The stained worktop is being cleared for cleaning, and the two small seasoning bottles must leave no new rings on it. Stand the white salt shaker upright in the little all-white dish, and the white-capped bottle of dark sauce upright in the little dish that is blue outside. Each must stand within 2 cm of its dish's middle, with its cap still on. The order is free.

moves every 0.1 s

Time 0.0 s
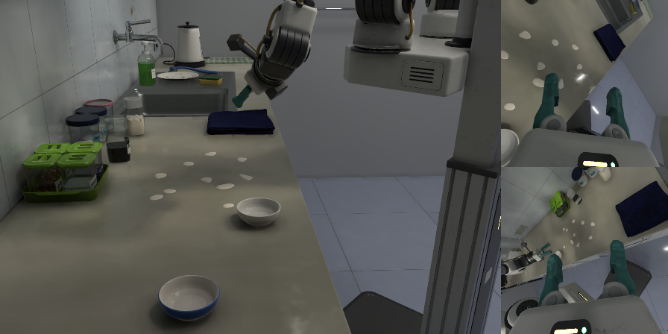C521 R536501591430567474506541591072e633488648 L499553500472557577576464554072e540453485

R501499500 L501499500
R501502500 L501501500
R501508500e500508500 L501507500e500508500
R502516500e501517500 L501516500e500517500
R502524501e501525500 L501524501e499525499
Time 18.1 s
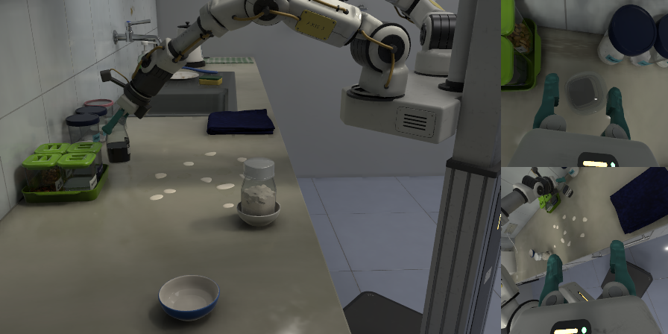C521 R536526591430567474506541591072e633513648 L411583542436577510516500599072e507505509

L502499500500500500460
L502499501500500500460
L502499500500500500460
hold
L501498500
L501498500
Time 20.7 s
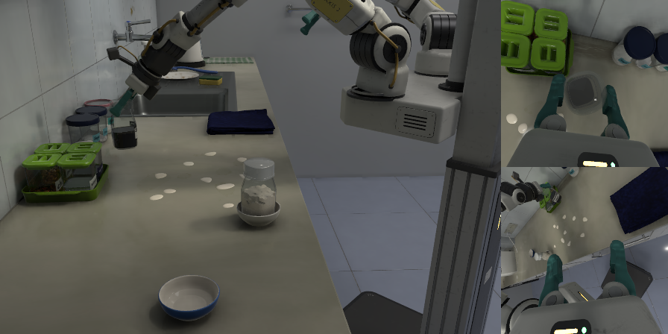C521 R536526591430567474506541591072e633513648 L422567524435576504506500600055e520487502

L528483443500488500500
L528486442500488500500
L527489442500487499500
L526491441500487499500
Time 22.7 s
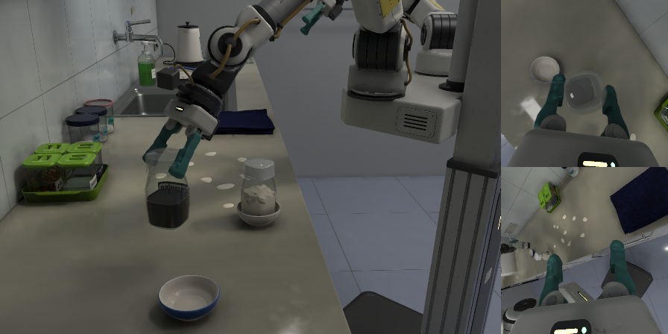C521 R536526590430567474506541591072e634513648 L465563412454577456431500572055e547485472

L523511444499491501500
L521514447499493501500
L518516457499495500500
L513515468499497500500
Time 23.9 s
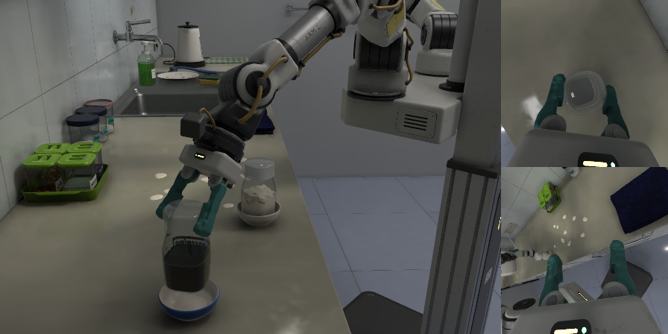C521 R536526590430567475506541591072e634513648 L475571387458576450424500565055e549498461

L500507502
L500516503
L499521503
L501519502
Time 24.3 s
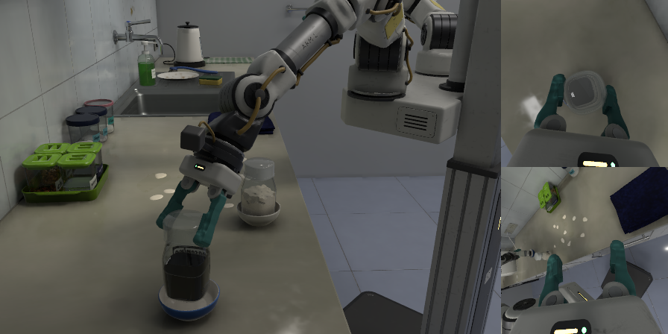C521 R536526590430567475506541591072e634513648 L474576388458576450424500565055e548500460

L500513501
L502510501500500500517
L501505501
hold
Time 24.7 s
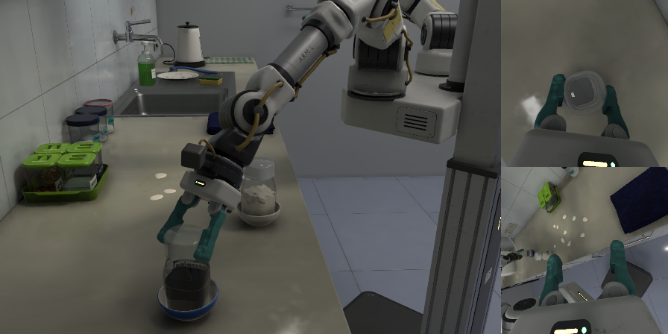C521 R536526590430567475506541591072e634513648 L474581388458576450424500565055e546502460

hold
hold
hold
hold
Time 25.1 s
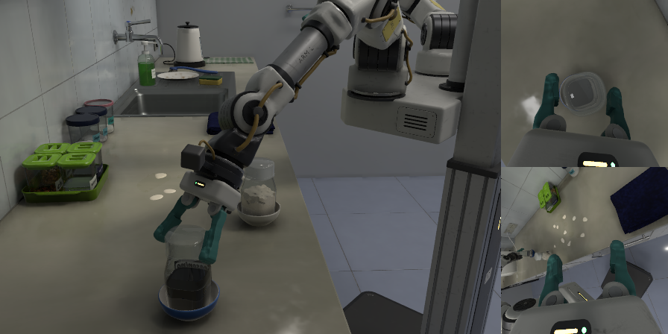C521 R536526590430567475506541591072e634513648 L474581388458576451424500565072e546503460

hold
hold
L504489505
L508478509
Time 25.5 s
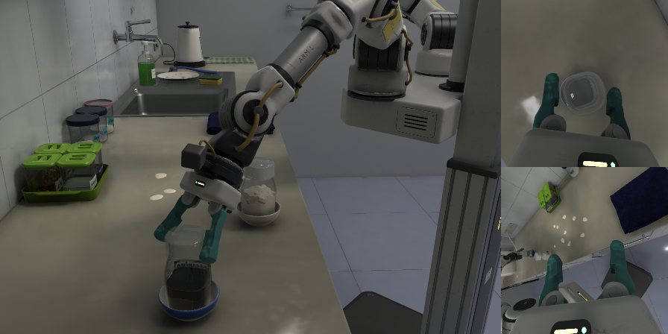C521 R536526590430567475506541591072e634513648 L474580388458576451424500565072e546502460

L512466513
L513460515
L513456516
L513457516
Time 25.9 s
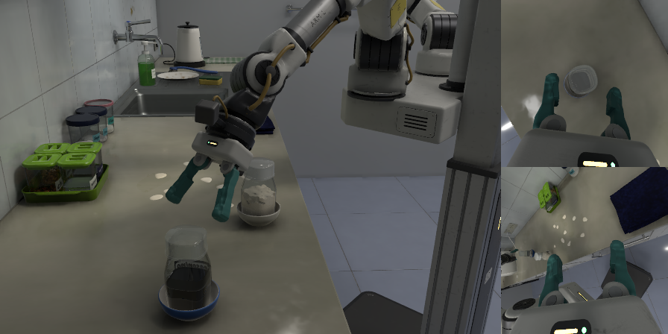C521 R536526590430567475506541591072e634513648 L479567393458576450424500564072e552490466

L511463514
L509471511
L505482506
hold
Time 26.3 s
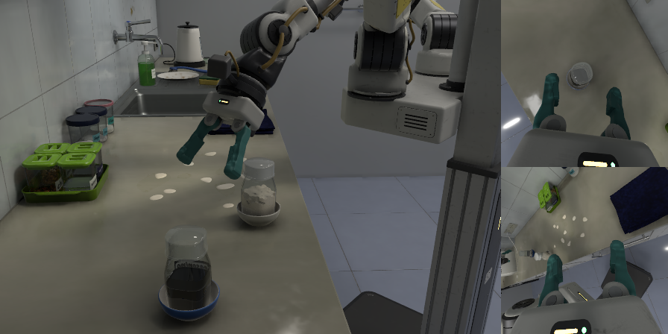C521 R536526590430567475506541591072e633513648 L482555398458576450424500564072e557483470

hold
hold
hold
hold
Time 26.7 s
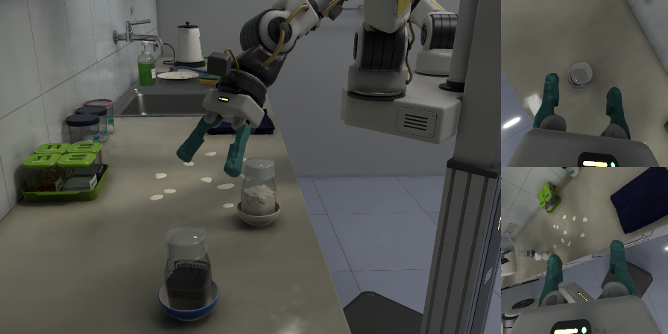C521 R536526590430567475506541591072e633513648 L482555397458576450424500565072e558483470

hold
hold
hold
hold
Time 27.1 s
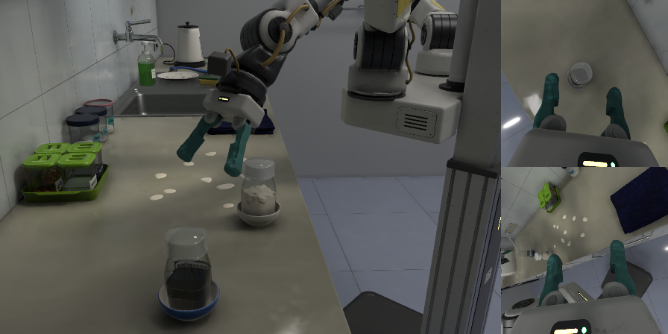C521 R536526590430567475506541591072e633513648 L482555397458576450424500565072e558483470

hold
hold
hold
hold
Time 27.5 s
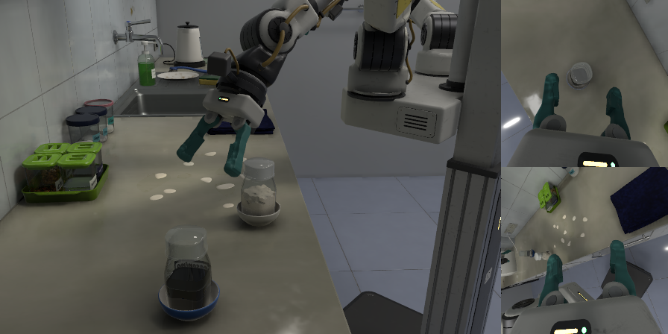C521 R536526590430567475506541591072e633513648 L482555397458576450424500565072e558483470

done
